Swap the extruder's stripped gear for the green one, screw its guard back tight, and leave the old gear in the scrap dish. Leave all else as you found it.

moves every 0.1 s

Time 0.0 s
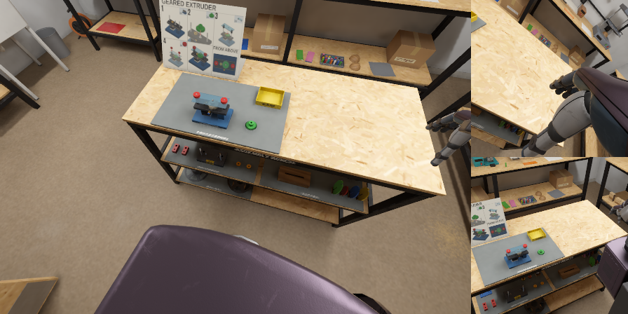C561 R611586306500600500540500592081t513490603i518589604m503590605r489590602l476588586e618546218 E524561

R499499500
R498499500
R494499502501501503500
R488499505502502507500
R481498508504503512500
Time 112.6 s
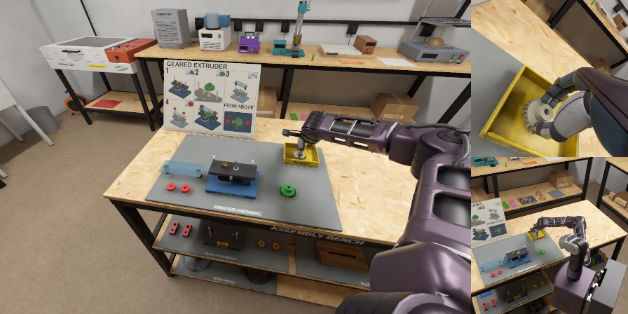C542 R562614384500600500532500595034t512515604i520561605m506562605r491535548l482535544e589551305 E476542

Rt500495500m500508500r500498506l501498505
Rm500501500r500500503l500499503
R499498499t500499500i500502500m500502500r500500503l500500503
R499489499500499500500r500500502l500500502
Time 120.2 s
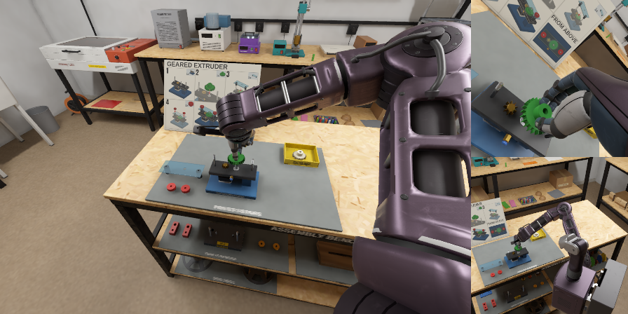C542 R502588351500600500517500599015t512524604i520552606m506551605r492536547l482535543e561520313 E476542

R499503499
R499503499
R499503499e499500500
Re499498499
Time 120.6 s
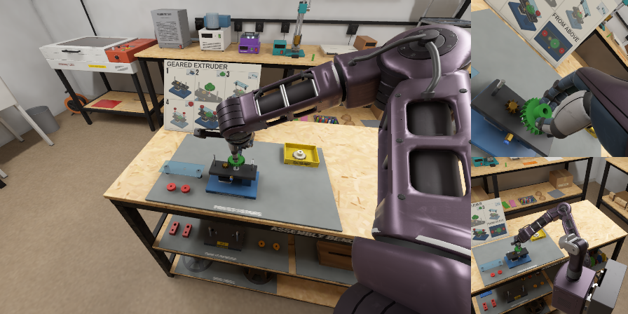C542 R502589351500600500517500599015t512524604i520552606m506551605r492536547l482535543e560520314 E476542

hold
hold
hold
R500504499
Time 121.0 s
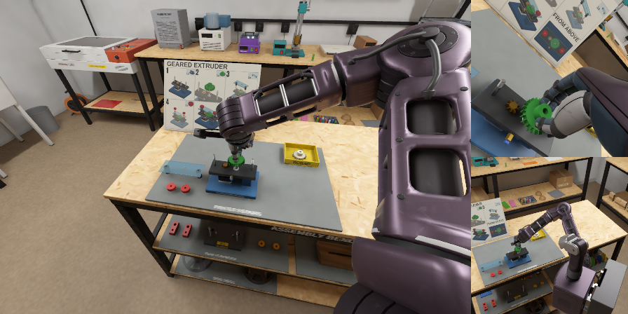C542 R502589351500600500517500599015t512524604i520552606m506551605r492536547l482535543e560520314 E476542

R500509499
R499511499
R499510499
R499510499
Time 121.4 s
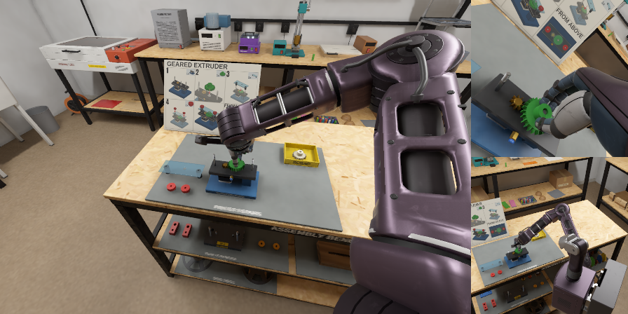C542 R502594351500600500517500599015t512524604i520552606m506551605r492536547l482535543e559522315 E476542

R499508499
R499505499
hold
hold
Rt501508498i499496499m500497499
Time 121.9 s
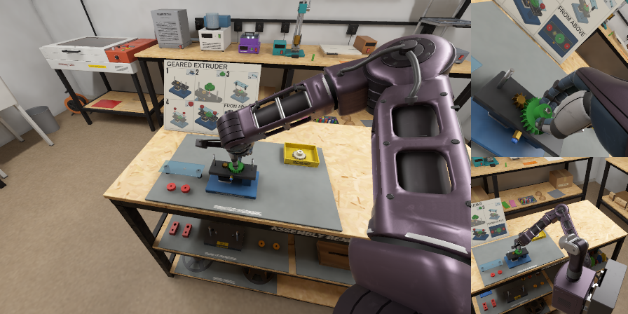C542 R502596351500600500517500599015t512524604i520551606m506551605r492536547l482535543e559523316 E476542

Rt500499500i500499500m500499500
Rt500498500i500502500m500502500
Rt500496500i500504500m500504500
R500500499500499500500t500491500i500513500m500513500r500500501l500500501
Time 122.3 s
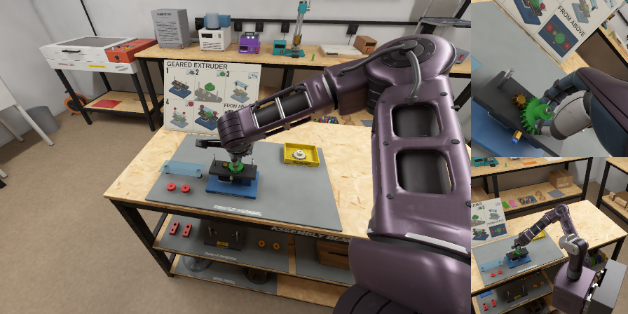C542 R502596351500600500517500599020t512521604i520553606m506552605r492536547l482535543e559523316 E476542

Rt500486500i500516500m500517500r500499504l500498504
Rt500492500i500512500m500513500r500499503l500499503
R499499499m500506500r500499505l501498503
Ri500500499r500499504l501499504
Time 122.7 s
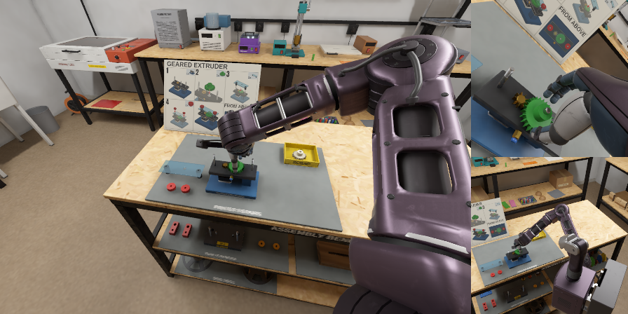C542 R502596351500600500516500599045t512510604i520568606m506568605r492535551l482533546e559523316 E476542

Rr500499504
R499494499t501490500i500510500m499510500
R499485499t501486500i500514500m499514500
R498476499r500500501l500500501e502487493
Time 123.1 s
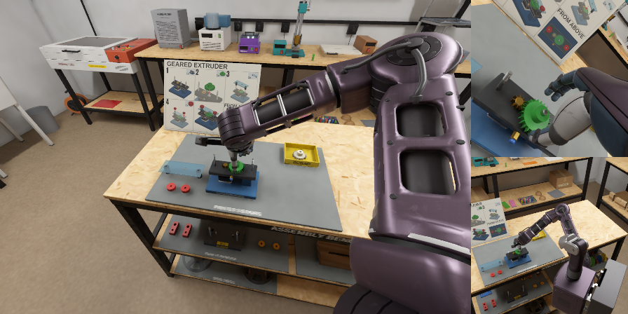C542 R502593351500600500516500599060t513503605i520576606m505576606r492534555l482532549e560522315 E476542

R495468500e500483491
R482472503t500498500
R464485507500501500500
R451494510
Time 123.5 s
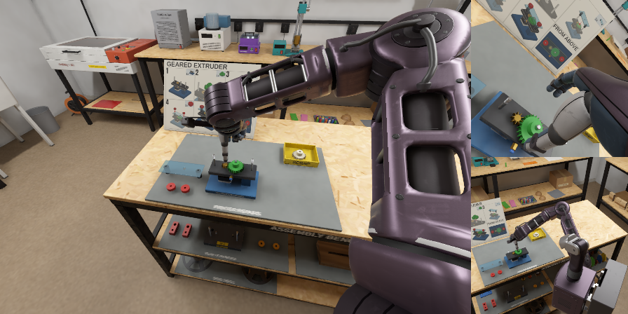C542 R494583353500600500516500599072t513497604i520581605m505582605r492534556l482532550e552516314 E476542

R446498511
R447500510e449503505
R447500510
R449504510
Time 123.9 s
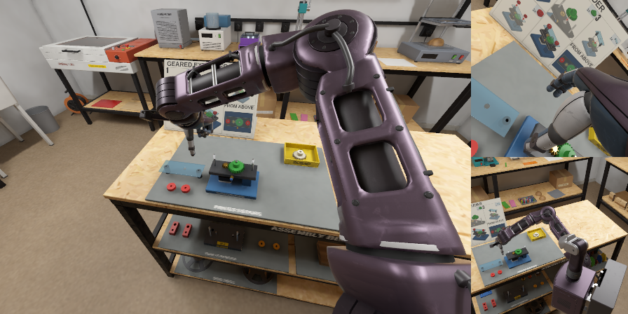C542 R471582358501600499517501599072t513497605i520581605m505582605r492534556l482532550e530518317 E476542

R453513509
R466524507
R482534503e478521503
R495534501e489516503
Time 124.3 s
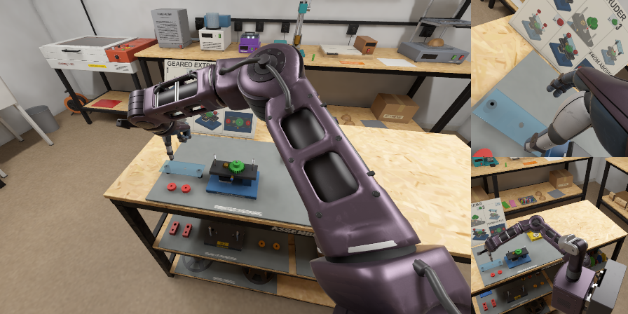C542 R457592361501600499517501599072t513497605i520581605m505582605r492534556l482532550e515527317 E476542

R500529499
R500519499
R500509499
hold
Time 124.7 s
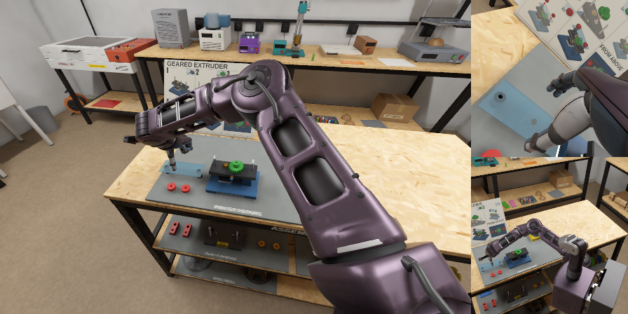C542 R456601361500600500517500599072t513497605i520581605m505582605r492534556l482532550e513532318 E476542

R500499498500501500500
hold
hold
R499507499t500503501i500498501m500499500
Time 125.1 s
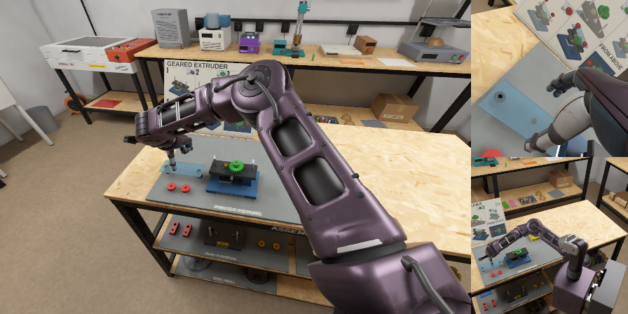C542 R456601361500600500517500598072t513497605i520581605m505582605r492534556l482532550e513532319 E476542

R499514499t500506501i499496501m500497500r500500498l500501498
R500518499t500502500i500498500m500499500r499500500l500501500
R500518499t500504500i500497500m500498500r500500498l500501499
R500516499t500503500i500498500r500500498l500500498e501515504
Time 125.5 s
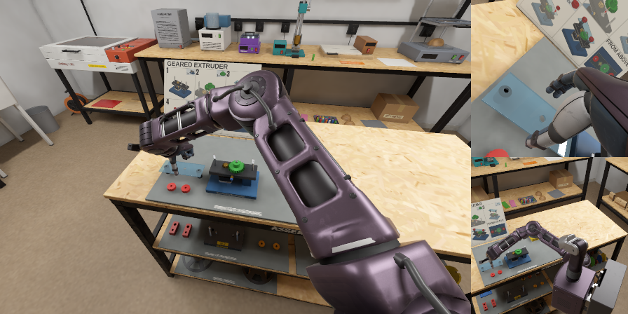C542 R456608361500600499517500598065t513501605i520578606m505580605r491534555l482533549e512536319 E476542

R500512499t500498500i500502500r500500501l500500501e502514504
R500506499l500500501e501508502
Rt500496499r500500502
Rm500501500
